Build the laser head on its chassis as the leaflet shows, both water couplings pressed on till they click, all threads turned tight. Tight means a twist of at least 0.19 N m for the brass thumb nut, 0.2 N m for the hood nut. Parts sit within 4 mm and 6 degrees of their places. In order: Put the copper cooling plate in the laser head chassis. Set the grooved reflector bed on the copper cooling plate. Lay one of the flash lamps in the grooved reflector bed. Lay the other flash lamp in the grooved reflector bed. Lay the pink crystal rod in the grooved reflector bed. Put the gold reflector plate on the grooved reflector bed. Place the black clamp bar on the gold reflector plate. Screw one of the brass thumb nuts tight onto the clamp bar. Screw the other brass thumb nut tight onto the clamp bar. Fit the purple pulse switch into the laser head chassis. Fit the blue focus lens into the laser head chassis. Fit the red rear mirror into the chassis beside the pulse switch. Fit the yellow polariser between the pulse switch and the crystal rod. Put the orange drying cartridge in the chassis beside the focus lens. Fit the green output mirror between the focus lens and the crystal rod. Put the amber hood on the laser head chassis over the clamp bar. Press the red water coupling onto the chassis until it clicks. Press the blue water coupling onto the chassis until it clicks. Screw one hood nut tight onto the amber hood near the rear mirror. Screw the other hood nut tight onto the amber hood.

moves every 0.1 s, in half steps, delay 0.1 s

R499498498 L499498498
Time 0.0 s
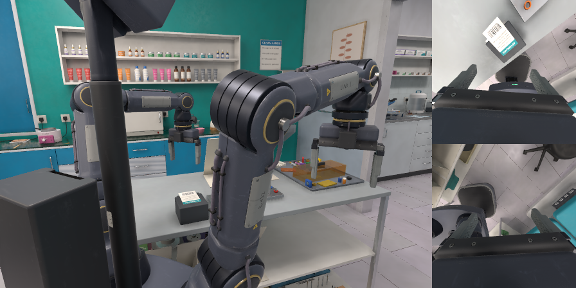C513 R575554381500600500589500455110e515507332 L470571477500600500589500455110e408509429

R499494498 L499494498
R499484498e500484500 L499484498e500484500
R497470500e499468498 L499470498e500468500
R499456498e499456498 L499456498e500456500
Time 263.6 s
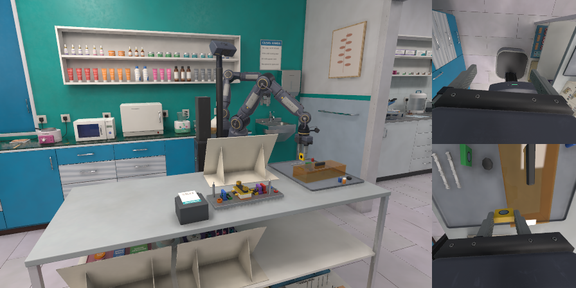C513 R626604594500600501532500405039e573492618 L605540771500600500527500404110e528478785

R414496421
R414496421497500500500
R413494420
R411494421
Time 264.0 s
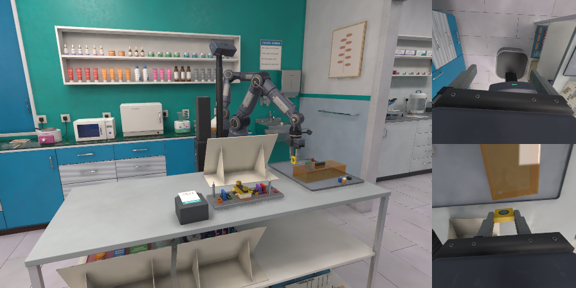C513 R609603578500600500533500406039e565491616 L605540771500600500527500404110e528478785

R410496420
R410496423
R412496427
R407496423e472512471
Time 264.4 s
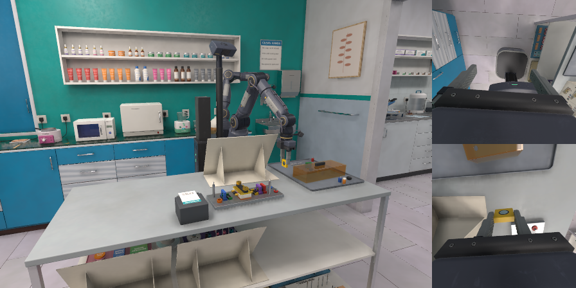C513 R591603562500600500533500406039e561492612 L605541771500600500527500404110e528478785

R407496423
R409496425
R408496426
R408500426
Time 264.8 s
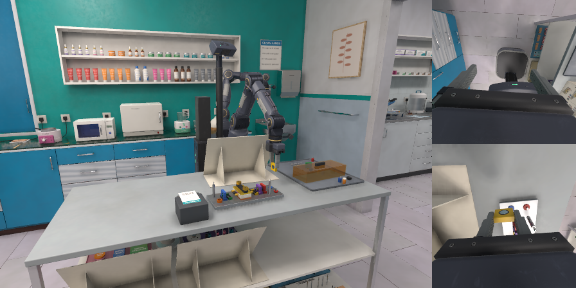C513 R572602546500600500533500406039e555496606 L605541771500600500527500404110e528478785

R408506429
R410520433500498500500
R413532435
R433552450
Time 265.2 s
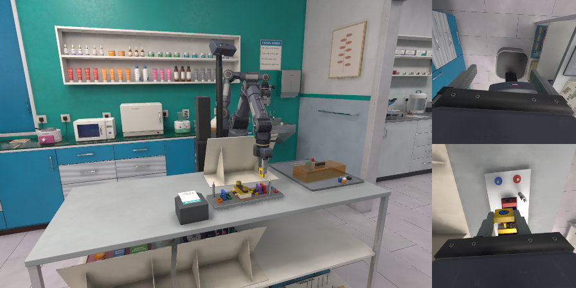C513 R556605533500600501534500406039e551502599 L605540771500600500527500404110e528478785

R452564467
R478558486
R491542496
R497522500
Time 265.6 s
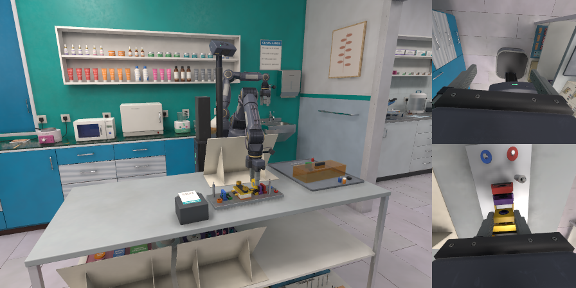C513 R548618527500600500534500406039e547513590 L605540771500600500527500404110e528478785

hold
hold
hold
R500498503
R500500503499500502500
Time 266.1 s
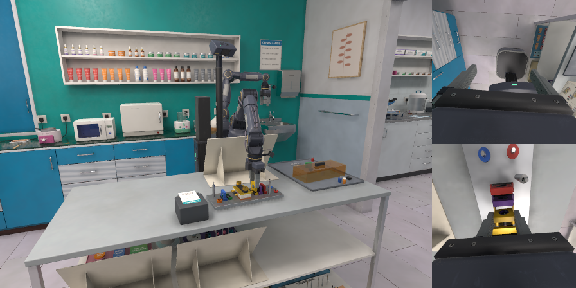C513 R548619527500600500534500406039e547514590 L605540771500600500527500404110e528478785

R500502503
R502504501
R500504500
R499506502
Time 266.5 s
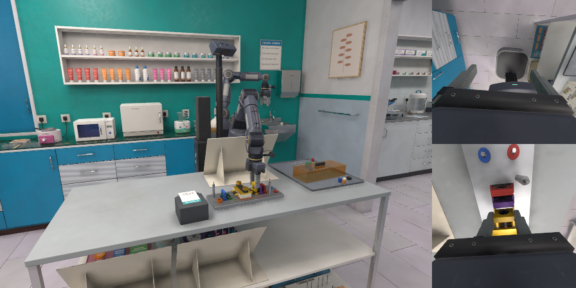C513 R548620527500600500534500406039e547514590 L605540771500600500527500404110e528478785

R499506502
R499506502
R499506502
R499508502
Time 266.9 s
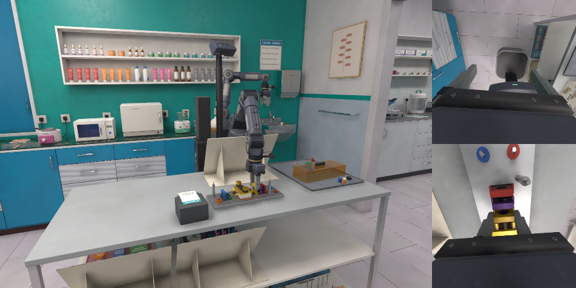C513 R548622527500600500534500406039e547515589 L605540771500600500527500404110e528478785

R499508502
R499506502
R499504502
hold
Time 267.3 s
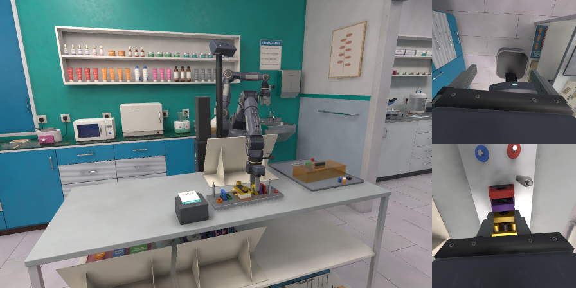C513 R548624527500600500534500406039e547516588 L605540771500600500527500404110e528478785

hold
R499500502500500500511
hold
hold
hold
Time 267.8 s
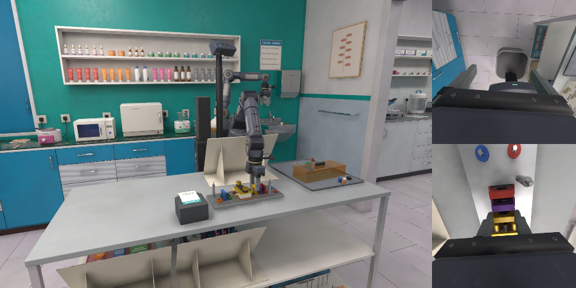C513 R548624527499600500534500406050e547517588 L605540771500600500527500404110e528478785

hold
hold
R499468502500502500500
R503438502498506499481
R520414507498514496500
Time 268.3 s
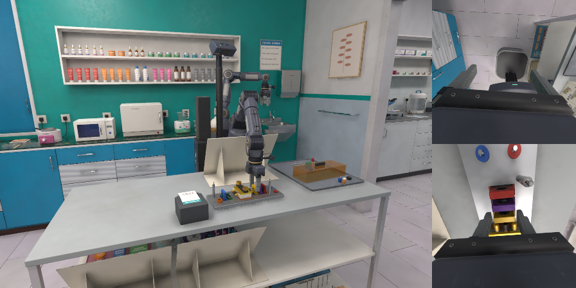C513 R548620527499600500533500405050e547513590 L605540771500600500527500404110e528478785

R542410514498524493500
R571424518498530493500
R591448525499530494500
R606472529499528492500
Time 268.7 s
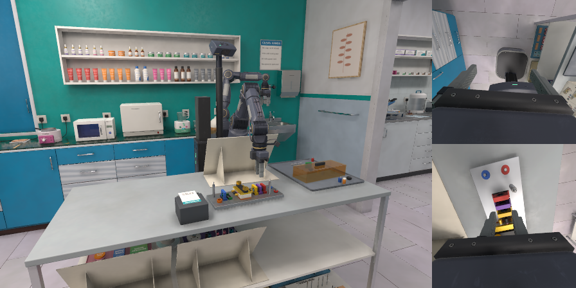C513 R559604530503600497516497401031e552503598 L604540771500600500527500404110e528478785

R607486530499528492500
R609498531498530493500
R609502531498530493500
R613506532498530493500
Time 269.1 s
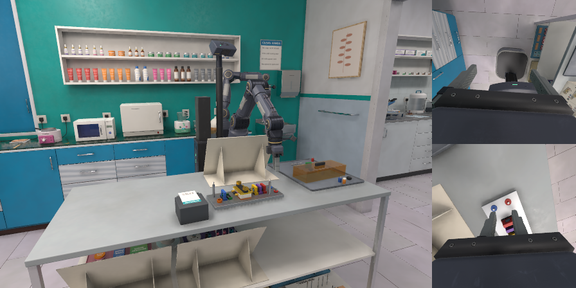C513 R581602535507600495495495400031e560501602 L605540771500600500527500404110e528478785

R612506531499530492500
R607506530499530492500
R608504529496530492500
R608504529496530492500
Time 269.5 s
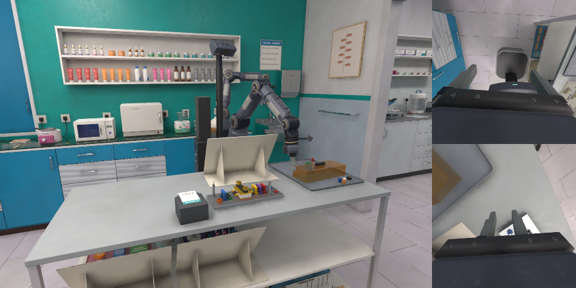C513 R605604542511599492473495404031e570502605 L605540771500600500527500404110e528478785

R609504531498530493500
R610506533498530493500
R608504529496530492500
R606504529497530490500
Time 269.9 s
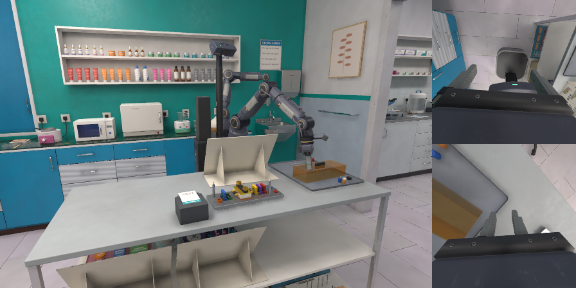C513 R628605548513598487453494412031e581506608 L605541771500600500527500404110e528478785

R607504530499530492500
R607506530498530493500
R607506530496530492500
R609506531496530492500
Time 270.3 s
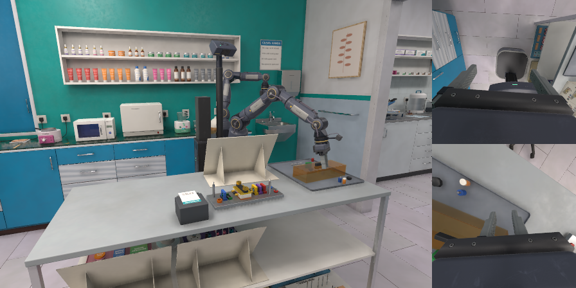C513 R651607553515597482435496424031e594513613 L605540771500600500527500404110e528478785

R604510528498528493500
R597524527498528493500
R576536522498524493500
R546542515498518493500
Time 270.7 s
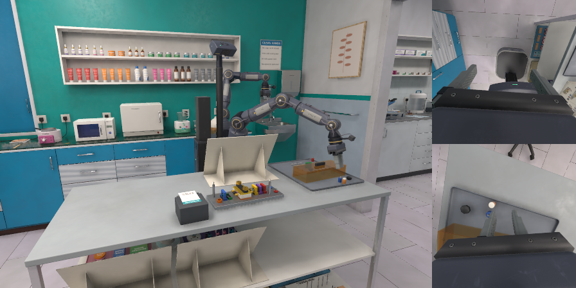C513 R672611559515596477421498439031e607527618 L605541771500600500527500404110e527478785

R516540505498512496500
R502526501
hold
hold
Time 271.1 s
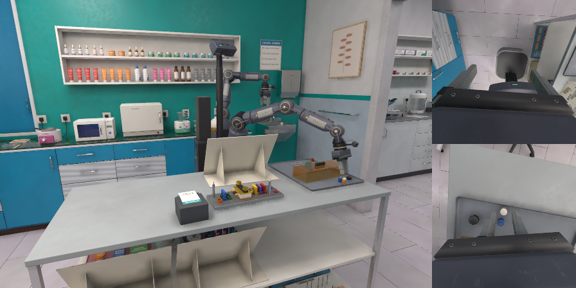C513 R676618560515596476417499445031e609531618 L605540771500600500527500404110e527478785

hold
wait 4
R497508500500500497496
R500520500
R499530502
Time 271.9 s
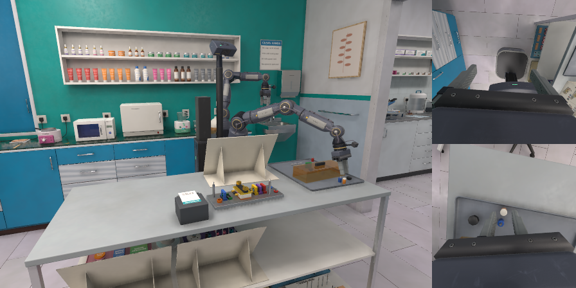C513 R676619560516596475417500445031e609532618 L605540771500600500527500404110e527478785

R499532502
R497526500
R497518500
R497510500
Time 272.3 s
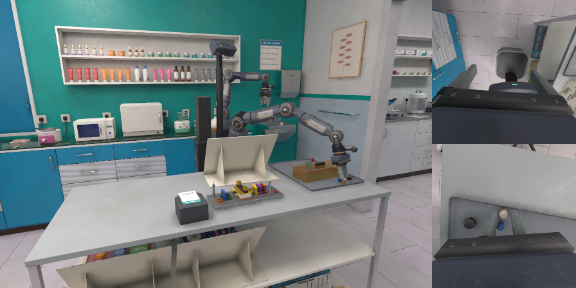C513 R676625560516596475417500445027e610536617 L605541771500600500527500404110e527478785

hold
hold
R498496503501500498485
hold
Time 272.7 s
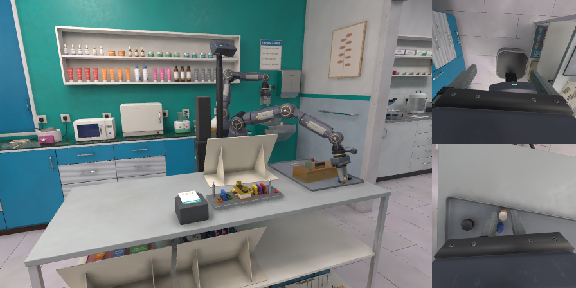C513 R676627560516596475417500445027e610536617 L605540771500600500527500404110e527478785

hold
hold
hold
hold
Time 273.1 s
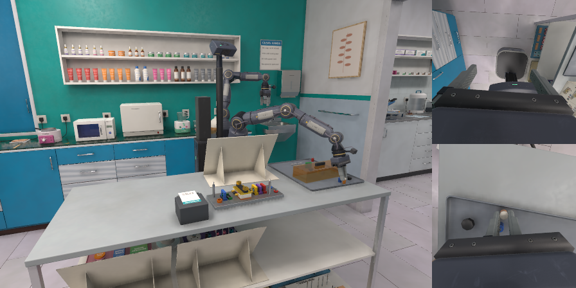C513 R676626560517596476417501445016e610536617 L605540771500600500527500404110e527478785

R499496502500500500495
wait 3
R494472501500502500500
R488442499500506500500
R467418490498510499500
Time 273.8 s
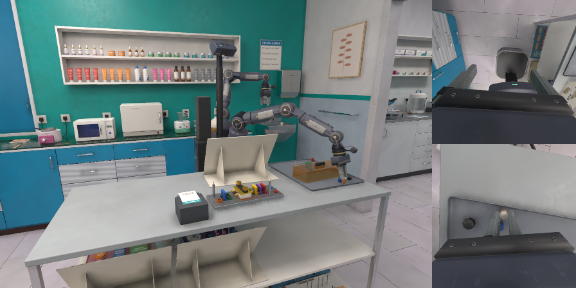C513 R676621560516596476416501446016e609532618 L605541771500600500527500404110e527478785

R437420481500514500500
R412430471500516500500
R395450467502518501500
R388470466500518503500
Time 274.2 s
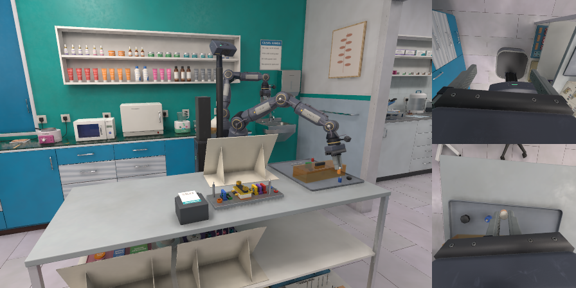C513 R660608554514596474410501456016e601516618 L605540771500600500527500404110e527478785

R383478463499518502500
R385486464500518500500
R382488464500518500500
R383488463500518500500
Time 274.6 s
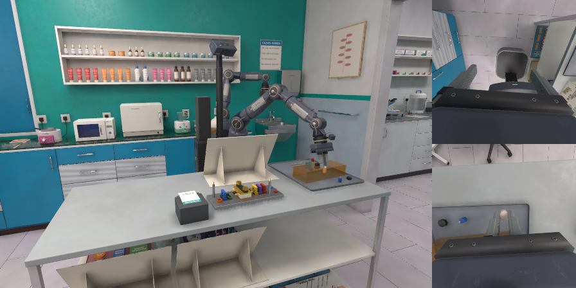C513 R636605547510596472405501467016e590506616 L605540771500600500527500404110e528478785

R383486463500518500500
R385488464500518500500
R382488464499518502500
R382488464499518502500
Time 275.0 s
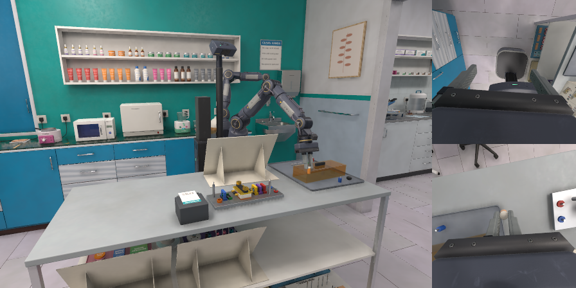C513 R612602539506595471402500480016e581501613 L605540771500600500527500404110e528478785

R386488465502518501500
R384488465502518501500
R386488465500516500500
R382488464500516500500
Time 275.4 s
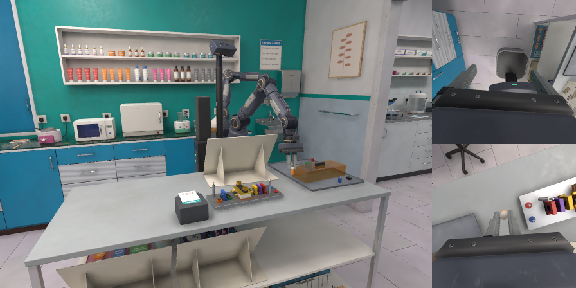C513 R589600531502596471400500492016e573498610 L605541771500600500527500404110e528478785

R385488464500518500500
R382488464500518500500e458502479
R384488465499518502500
R382488464499518502500
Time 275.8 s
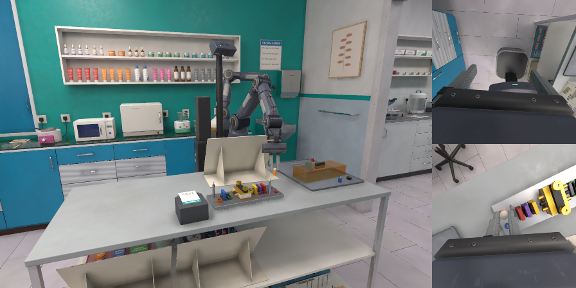C513 R568599525499596471400500503016e567498607 L605541771500600500527500404110e528478785

R386488465500518500500
R386488465498518499500
R384488465498518499500
R386490465500516500500
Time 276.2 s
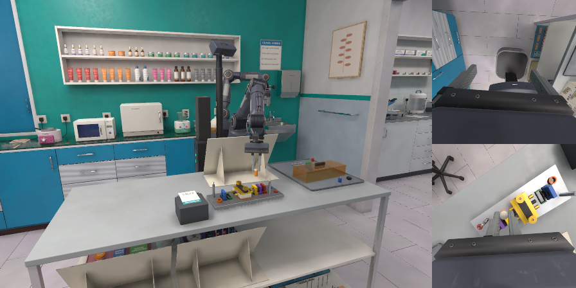C513 R542596516495596471402500518016e557502600 L605540771500600500527500404110e528478785

R386492465500516500500
R386502465499518502500
R390514467499518502500
R396538469499518502500
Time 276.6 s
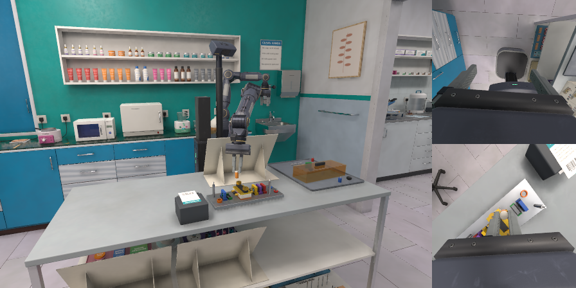C513 R519597508491596472405499530016e549510592 L605540771500600500527500404110e528478785

R410560473498516499500
R436578482498516499500
R462580491499514502500
R487566498499510502500
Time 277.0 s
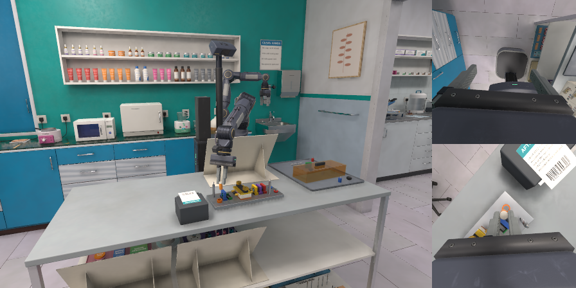C513 R505612504488596473409500540016e542523585 L604540771500600500527500404110e528478785

R497548500
R499524502
hold
hold
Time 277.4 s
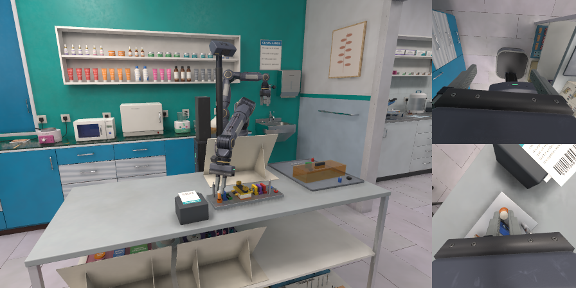C513 R504618504487595473409500542016e542527583 L604540771500600500527500404110e528478785

hold
hold
hold
R502498501
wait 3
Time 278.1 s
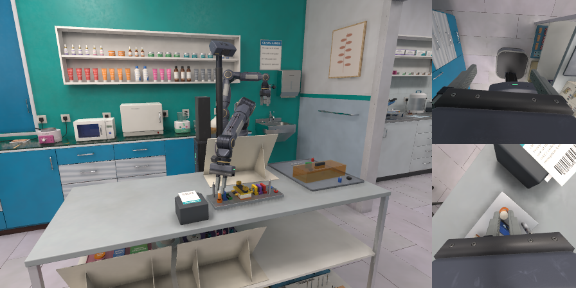C513 R504618504487595473409500542016e542527583 L604540771500600500527500404110e528478785

hold
R500502503501502498500
R500504503
R498506503
R499504502
R499504502
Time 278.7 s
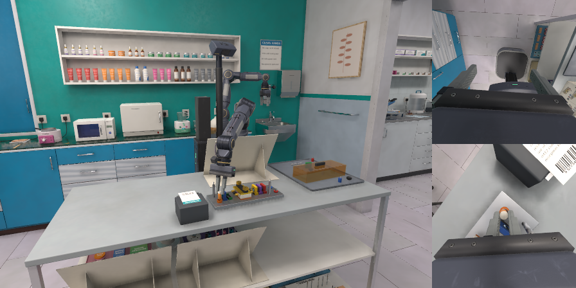C513 R504619504487596474410500543016e541528583 L604540771500600500527500404110e528478785

R499504502
R499506502
R500508503
R500510503
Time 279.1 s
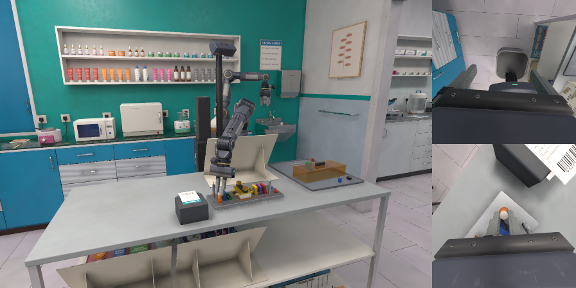C513 R504620504487596474410500543016e541529583 L604540771500600500527500404110e528478785

R500510503
R500508500
R500506500
hold
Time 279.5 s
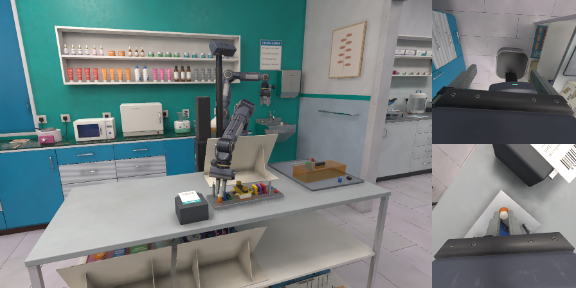C513 R504623504487596474410500543016e541530582 L604540771500600500527500404110e528478785

hold
R500500503498500499511
hold
hold
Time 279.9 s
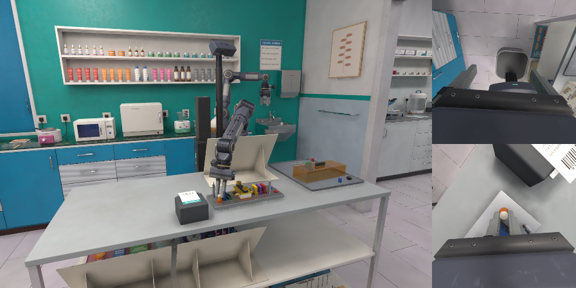C513 R504623504487595473410500543016e541530582 L604540771500600500527500404110e528478785

hold
hold
hold
hold
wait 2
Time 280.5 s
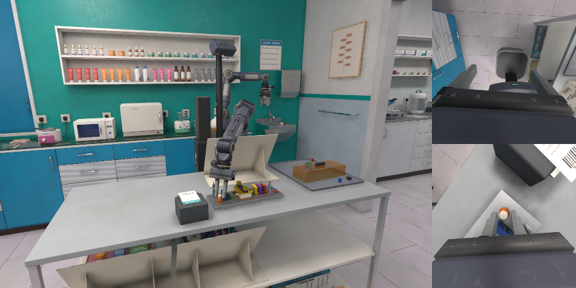C513 R505623504488596473410500543027e541530582 L604540771500600500527500404110e528478785

R500468500500498500500
R506440502502498501527
R530420510503496500500
R560422520504494498500
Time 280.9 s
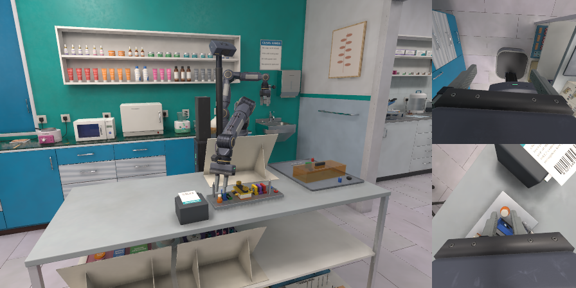C513 R507614505488596474409500541027e543524585 L604540771500600500527500404110e528478785

R587436527504492498500
R601460535506492499500
R610480540506492499500
R608490543506492499500
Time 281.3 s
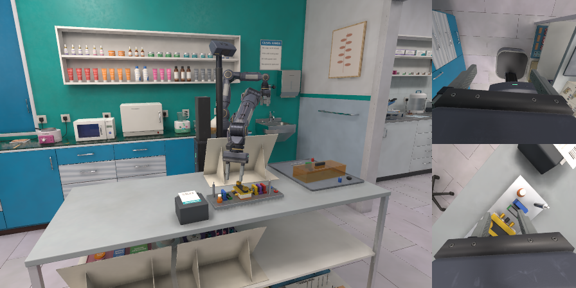C513 R527604511490597476407500536054e554512592 L605540771500600500527500404110e528478785

R604498548506492499500
R603500552506492499500
R601500555506492499500
R600498557506492499500
